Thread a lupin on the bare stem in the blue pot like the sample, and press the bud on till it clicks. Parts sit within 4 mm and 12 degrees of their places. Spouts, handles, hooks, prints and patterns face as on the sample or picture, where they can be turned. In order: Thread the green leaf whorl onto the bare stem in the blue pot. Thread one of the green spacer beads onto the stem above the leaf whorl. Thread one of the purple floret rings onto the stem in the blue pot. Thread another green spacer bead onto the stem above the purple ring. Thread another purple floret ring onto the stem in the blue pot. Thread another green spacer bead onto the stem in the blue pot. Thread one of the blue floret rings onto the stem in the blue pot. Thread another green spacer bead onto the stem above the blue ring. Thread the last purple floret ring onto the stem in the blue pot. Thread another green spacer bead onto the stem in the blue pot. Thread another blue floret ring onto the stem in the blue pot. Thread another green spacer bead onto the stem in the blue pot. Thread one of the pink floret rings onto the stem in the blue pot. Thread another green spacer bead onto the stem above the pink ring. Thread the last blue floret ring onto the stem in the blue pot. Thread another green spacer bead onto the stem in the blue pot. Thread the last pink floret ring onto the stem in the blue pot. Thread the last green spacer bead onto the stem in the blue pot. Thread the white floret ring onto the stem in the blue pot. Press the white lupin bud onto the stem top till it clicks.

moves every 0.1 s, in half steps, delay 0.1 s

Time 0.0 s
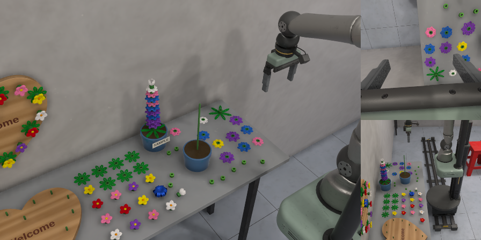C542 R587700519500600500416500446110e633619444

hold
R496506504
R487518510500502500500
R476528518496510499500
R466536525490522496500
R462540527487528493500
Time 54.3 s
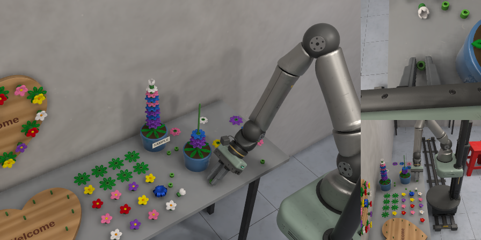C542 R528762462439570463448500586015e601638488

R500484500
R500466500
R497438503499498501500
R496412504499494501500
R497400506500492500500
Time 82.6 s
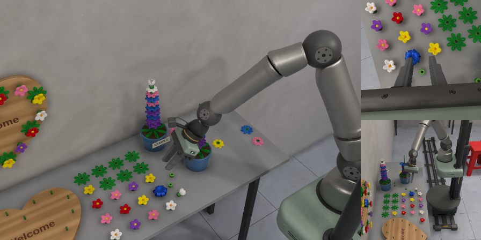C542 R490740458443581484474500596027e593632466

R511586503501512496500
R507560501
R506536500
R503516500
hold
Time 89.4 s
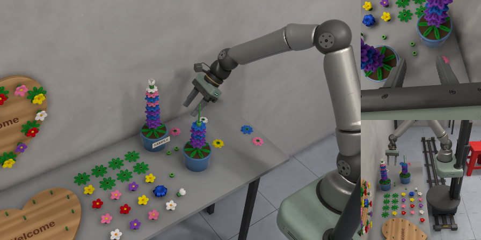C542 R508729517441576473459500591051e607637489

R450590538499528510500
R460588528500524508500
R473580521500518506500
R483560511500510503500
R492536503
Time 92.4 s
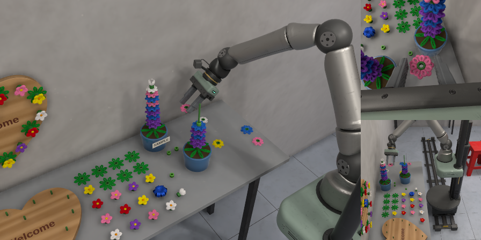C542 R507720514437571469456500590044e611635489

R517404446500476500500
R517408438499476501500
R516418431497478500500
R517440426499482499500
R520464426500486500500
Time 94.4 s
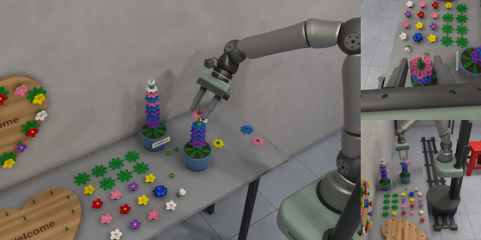C542 R516707485449571452432500573044e617626471

R500530500500500500510
hold
hold
R500500500
hold
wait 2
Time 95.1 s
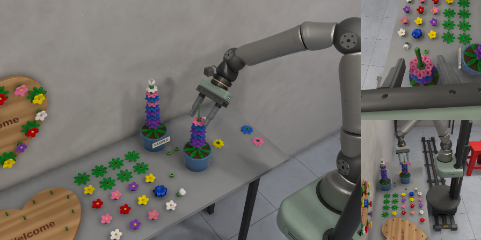C542 R516712485449571452431500573054e615627475

R496484499
R490466493501500499500
R472450480507500493500
R451446467514500486500
R436466456517500483500
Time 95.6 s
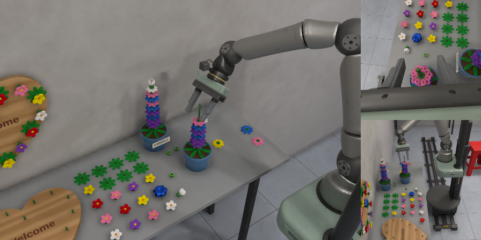C542 R513705483450573453432500573054e615626471

R431496453518502482500
R439538459518502479500
R452570466520500477472
R469592477524500476500
R483604486525500475500
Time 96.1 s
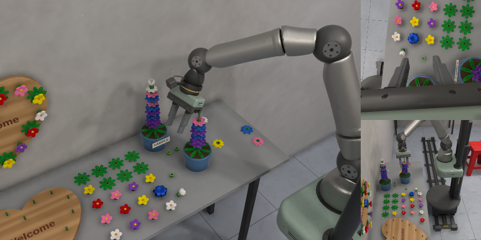C542 R496712471468590470432500573028e600630469

R493608493525500475500e432534497
R497610497524500476500
R501610499521500476500
R504608501520500477500
R503596503518500482500
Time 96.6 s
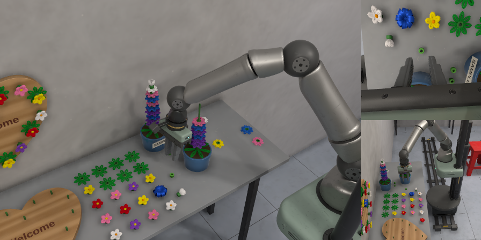C542 R494742470491599491432501573026e581640467

R501580501514500486500
R500558500507500493500
R503536500
R503514500
R500504500501500499500
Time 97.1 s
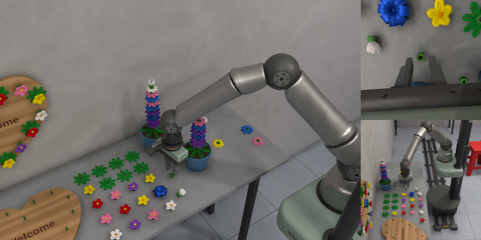C542 R495759470500600499432500573026e569649465

hold
hold
R500510500
R499520499
R499522499
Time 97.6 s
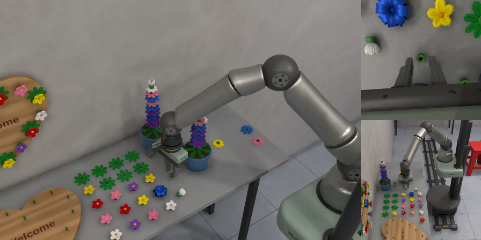C542 R495761470501600500432500573026e569650464

R499518499
R500512500
R500504500499500501485
hold
hold
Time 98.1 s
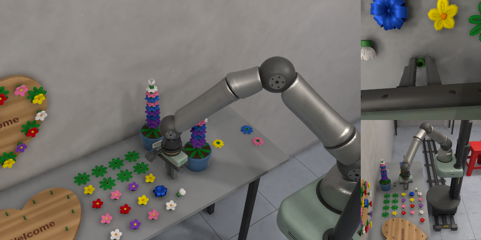C542 R495764470500600500432500573015e567651465

hold
R500496500500500500495
R500484500
R501466501
R503438503
R504412504e537464497
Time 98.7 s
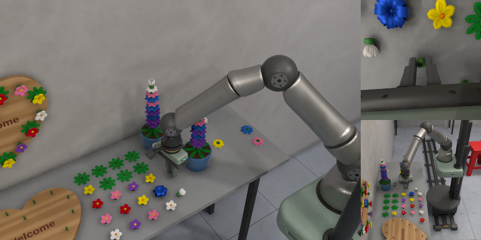C542 R495760470500600500432500573015e569650464

R507398504e541462496
R508396506e541464493
R510396507e540466492
R513398510e540470492
R517398511e540472492
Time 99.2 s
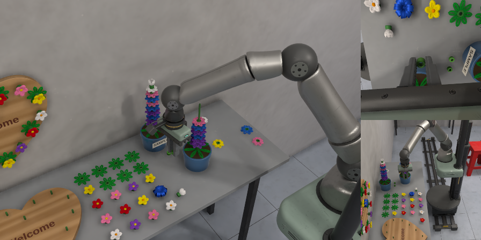C542 R497733472500600500432500573015e580639463

R518398513e537474492
R521398516e535476493
R528402520501500499500e537478494
R540408528
R547418535
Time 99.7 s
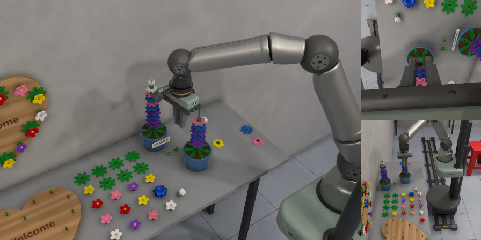C542 R503705476500600500432500573015e591632461

R554444540
R555470538
R542490531
R525500520
R511504508
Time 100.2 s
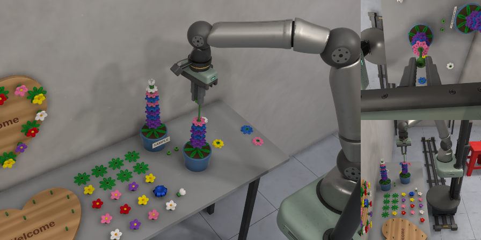C542 R516691485500600500432500573015e602627459

hold
hold
R500506500
R499514499
R497520500
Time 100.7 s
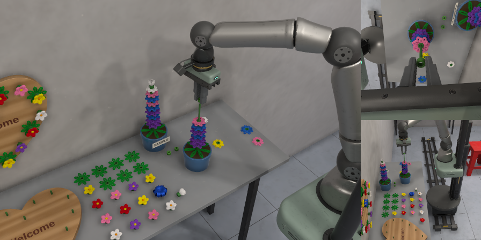C542 R517693487500600500432500573015e603626459

R500524500
R500538500
R500554500
R500562500
R500558500
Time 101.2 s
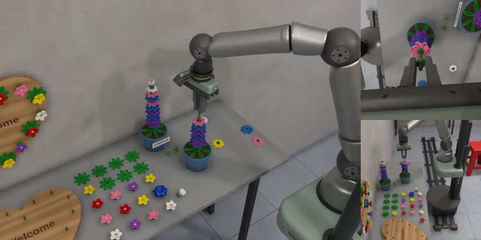C542 R517702486500600500432500573015e602627460

R500542500
R500524500500500500511
R500510500
hold
hold
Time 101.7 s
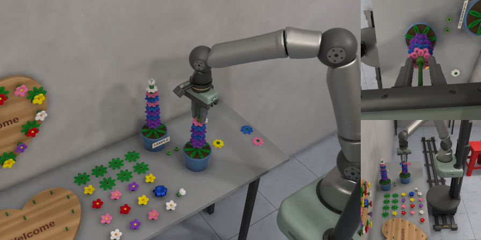C542 R517712487500600500432500573026e600628461

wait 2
R510496510499500501531
R524494521
R545494540494500506500
R558498552490500513500
R568508559486500517500
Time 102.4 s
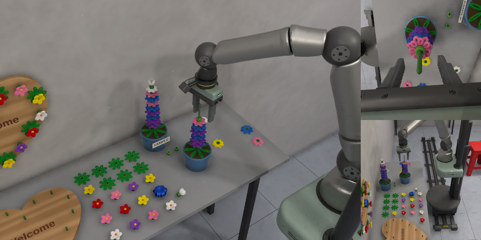C542 R523711491498600498432500573057e605626461

R569522558483500517500
R568534557482500518500
R565542554482500521500
R562548551480500523500
R559554548479498521500
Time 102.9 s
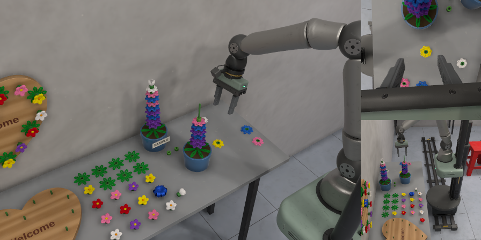C542 R539716506483597484432500573057e615624464

R557560545479498521500
R555564544480500523500
R554566542480500523500
R551570540480498520500
R548574537482498518500
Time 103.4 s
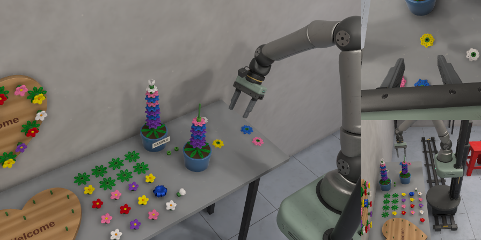C542 R557734520461585464432500573057e618629481

R544574533484500518500
R537568525487500516500e525552579
R527562518489500511500
R516546513
R506528506499500501500
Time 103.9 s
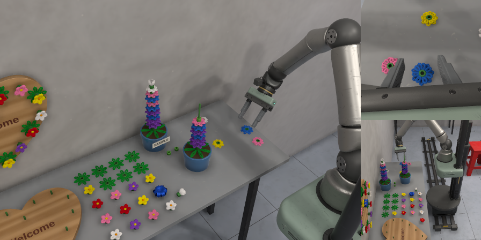C542 R568754528449571452431500572057e623643503

R503514500
hold
hold
hold
R500510500
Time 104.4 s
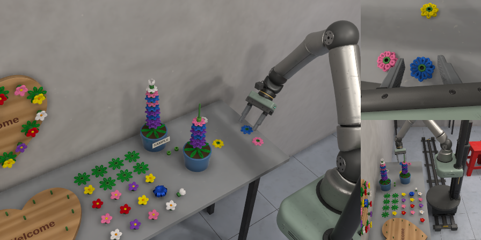C542 R569758529449570451431500572057e623646506

R499520501
R499522501
R500518500
R500512500
R500506500500500500489
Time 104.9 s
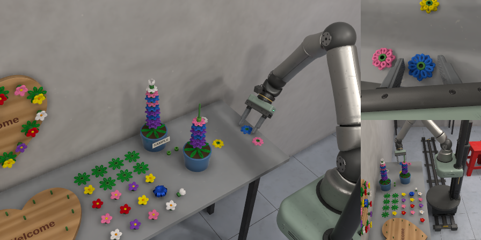C542 R569762529449571451431500572057e623648509

R500500500
R500498500
hold
R499496499500500500494
R499486499
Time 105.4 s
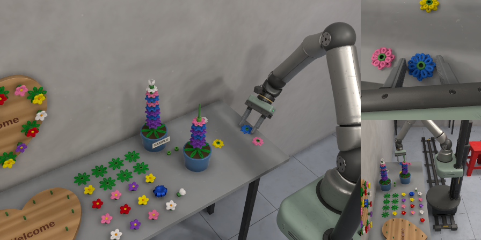C542 R568762529449571451431500572051e623648509

R496470496
R484446487
R470426479
R462418470
R455416466
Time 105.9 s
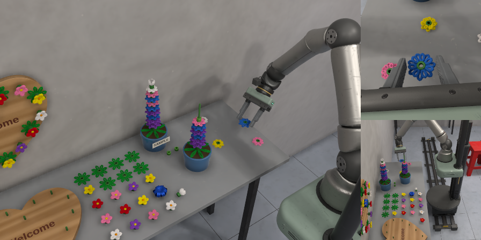C542 R564749525449571451431500572051e622641501

R452418463
R451420462
R452422460
R451422459500502500500
R449422460
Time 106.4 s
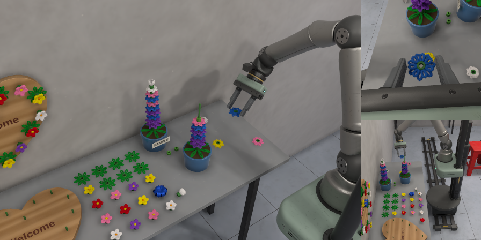C542 R551726515449571452431500573051e621631485

R449422460
R448424459
R448424456
R448426456
R446428455
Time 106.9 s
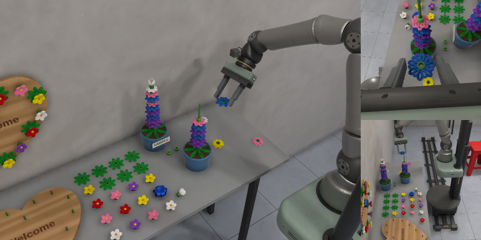C542 R536705503449571452432500573051e620625470

R442436450
R439444448
R442462450
R449480455
R463494469
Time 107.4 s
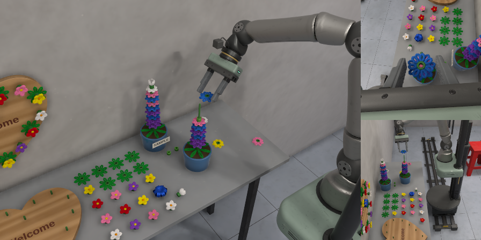C542 R521690489449571452431500573051e619623463

R476500482
R489502492
hold
hold
hold
R501508501
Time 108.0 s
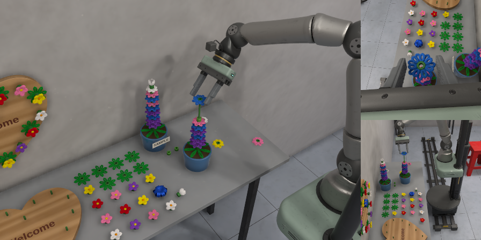C542 R516690485448571452432500573051e617623463

R500516500
R500518500
R500520500
R500532500
R500546500
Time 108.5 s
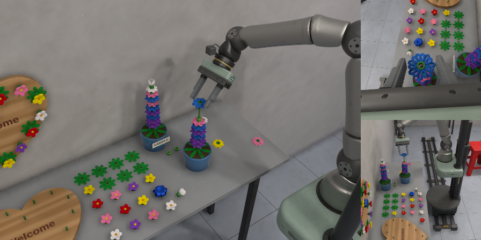C542 R516694485448571452432500573051e617624464

R500550500
R500548500
R500536500
R500522500500500500510
R500510500
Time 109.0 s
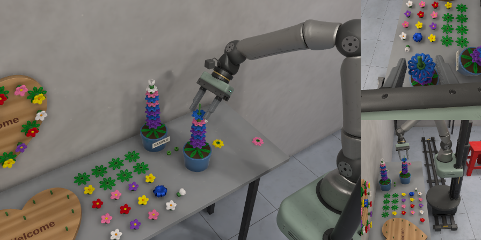C542 R516706485448571452432500573051e614625468

hold
hold
hold
hold
R511496511
R524494527
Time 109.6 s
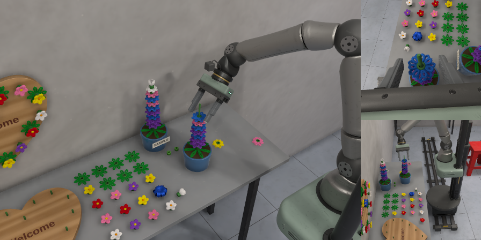C542 R516707485448571451432500573061e614626469

R535502547499500501500
R538516561499498501500
R521542564497496503500
R497568557497496503500
R477586545497496503500
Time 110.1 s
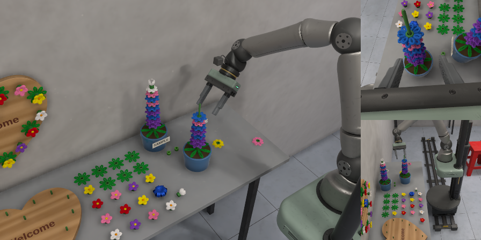C542 R523713500448569450430500572061e614628475

R467590533497496503465e463552579
R459594524497496503500e460558576
R453594518497496503500e456564566
R450594510497496503500
R450590507
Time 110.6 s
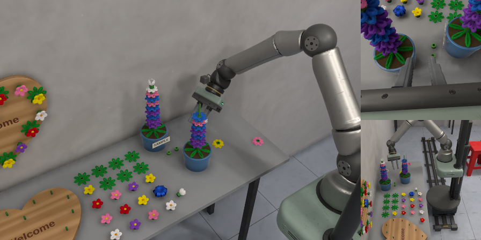C542 R513739507449566445427500568026e603643496

R453582499500498503500
R459568493500498503500
R470546490499500501500
R482526490
R492510494
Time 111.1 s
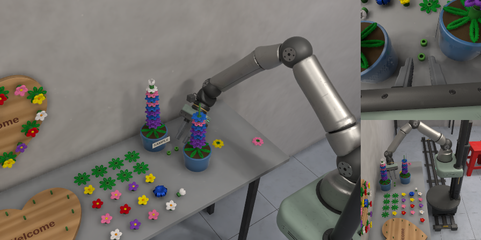C542 R502757506449564443426500567026e592659506

hold
R501500499
hold
R499500499
R496504496
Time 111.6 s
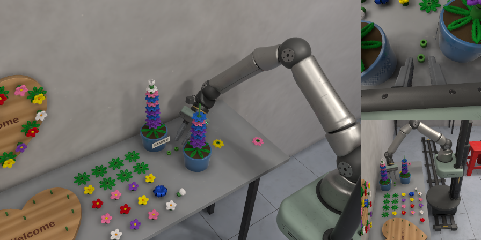C542 R501758505449564443426500567026e591660506

R490510490
R487514487
R486514486
R489512486
R492510489
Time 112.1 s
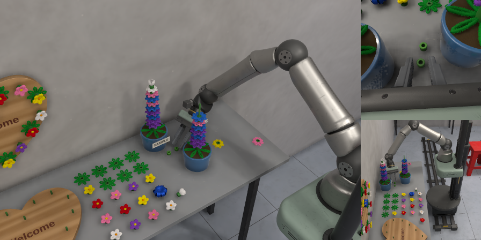C542 R499761502448564443426500567026e589662506

R496508496
R500504500500500500485
hold
R500498500
hold
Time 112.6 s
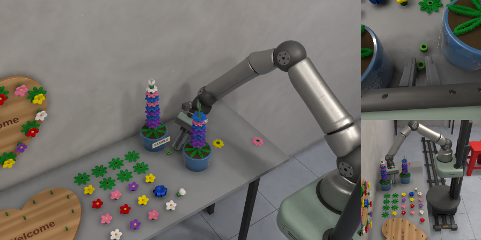C542 R498762501449564443426500567015e588663506

R501498501
R507488507500500500495
R513470513
R520442520
R527416524500502500500
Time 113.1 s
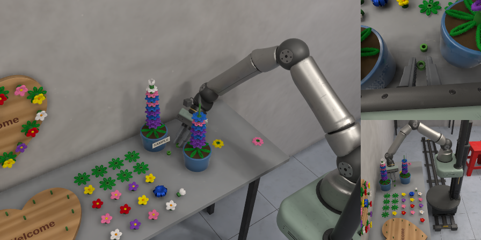C542 R500757503448564443426500567015e589661506

R528402520
R524398513500502500500
R520396506500504500500
R517394500500504500500
R516394493500504500500
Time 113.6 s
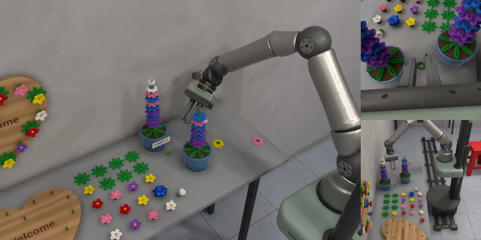C542 R506729507447565445428500570015e600645496

R516396487
R514398480499502501500
R513400473499504501500
R517404458500504500500
R520414446
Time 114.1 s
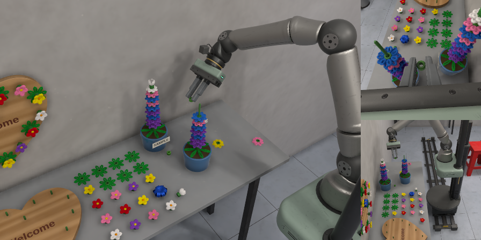C542 R511701502444564447431500572015e609632482

R521440436500502500500
R521468434
R516490448
R509500469
R504502487
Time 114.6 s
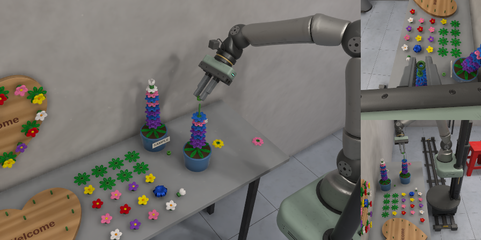C542 R516690486444564448432499573015e617624465

R501502496
hold
hold
R500506500
R500514500
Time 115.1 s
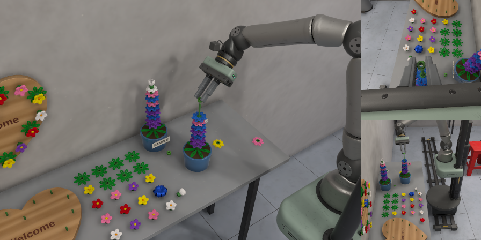C542 R516690485444564448432499573015e618624464

R500520500
R500526500
R500544500
R500556500
R500548500
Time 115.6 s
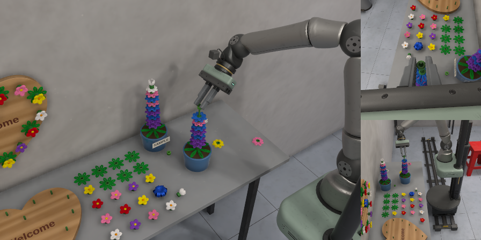C542 R516699485444564448432500573015e617625466

R500532500500500500511
R500514500
R500504500
hold
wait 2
R510496510500500500525
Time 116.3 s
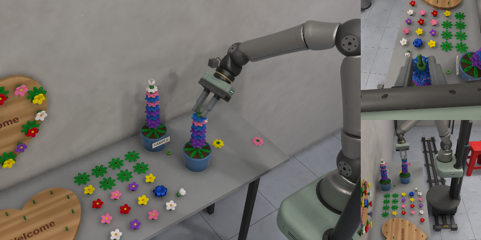C542 R516705485444564448432500573026e615626469

R524494521
R547496535
R566504547501502499500
R578516550501502496500
R581530547
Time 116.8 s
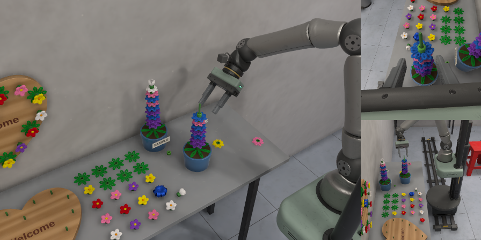C542 R526704493443565449432499574051e618625469

R578544541501500499500
R578554535503500497500
R575560530503500497500
R572566527503502497500
R571570523501502496500
